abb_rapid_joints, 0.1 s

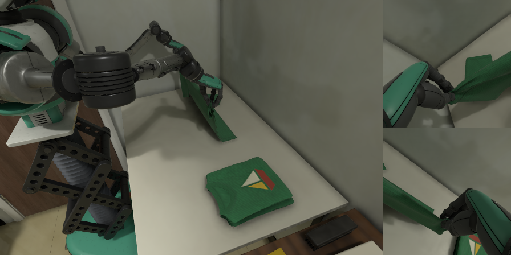R joints 99 43 -108 100 -124 58 -108, 562 -133 986, 0 1 -100, 100 0 0, 0, tips 13 38 125, 22 51 126, 1 51 125, -12 47 122, -28 49 109. L joints 30 20 -3 99 19 -88 6, 565 285 986, 0 0 -100, -100 -1 0, 1, tips 16 -36 125, 21 -52 126, 8 -52 126, -12 -47 122, -28 -49 109. Torso joints 325. Base. Camera 305 -790 1419, 20 76 -62, 95 -31 -8
T_ROB_R: MoveAbsJ [99.3,42.7,-108.5,100.4,-123.9,58.1,-108.5], vmax, fine, tool0;
T_ROB_R: g_MoveTo 0.0;
T_ROB_R: Set_thumb [12.7,38.5,124.8];
T_ROB_R: Set_index [21.5,51.0,125.9];
T_ROB_R: Set_middle [1.4,50.6,125.5];
T_ROB_R: Set_ring [-12.4,47.0,122.1];
T_ROB_R: Set_little [-27.9,48.9,109.2];
T_ROB_L: MoveAbsJ [30.2,20.5,-2.8,99.1,19.5,-88.0,6.1], vmax, fine, tool0;
T_ROB_L: g_MoveTo 0.5;
T_ROB_L: Set_thumb [15.9,-36.5,125.4];
T_ROB_L: Set_index [21.0,-52.2,126.2];
T_ROB_L: Set_middle [7.5,-51.8,125.9];
T_ROB_L: Set_ring [-12.4,-47.5,122.0];
T_ROB_L: Set_little [-28.0,-49.1,109.3];
Set_torso [325.0];
Set_base [0.0,0.0,0.0];

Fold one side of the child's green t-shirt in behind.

T_ROB_R: MoveAbsJ [99.2,42.8,-108.5,100.5,-124.0,58.1,-108.4], vmax, fine, tool0;
T_ROB_R: Set_thumb [19.9,78.3,102.7];
T_ROB_R: Set_index [18.5,27.7,114.3];
T_ROB_R: Set_middle [4.6,39.2,119.2];
T_ROB_R: Set_ring [-12.4,47.8,122.0];
T_ROB_R: Set_little [-27.8,48.9,109.3];
T_ROB_L: MoveAbsJ [30.1,20.5,-2.7,99.2,19.5,-88.0,6.1], vmax, fine, tool0;
T_ROB_L: g_MoveTo 0.0;
T_ROB_L: Set_thumb [20.3,-77.5,103.6];
T_ROB_L: Set_index [18.7,-27.0,114.1];
T_ROB_L: Set_middle [5.2,-39.6,119.6];
T_ROB_L: Set_ring [-12.4,-47.3,122.0];
T_ROB_L: Set_little [-27.1,-49.6,109.3];
